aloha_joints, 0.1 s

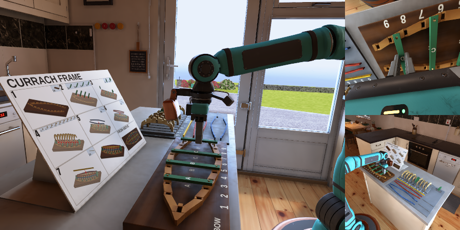R joints -11 -4 108 0 77 14, 595 109 63, 0 0 -100, 5 100 0, 14. Camera 573 828 309, 15 -96 -23, -99 -16 3
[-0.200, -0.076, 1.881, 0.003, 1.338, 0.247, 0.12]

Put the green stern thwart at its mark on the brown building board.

[-0.200, -0.073, 1.889, 0.003, 1.326, 0.248, 0.00]
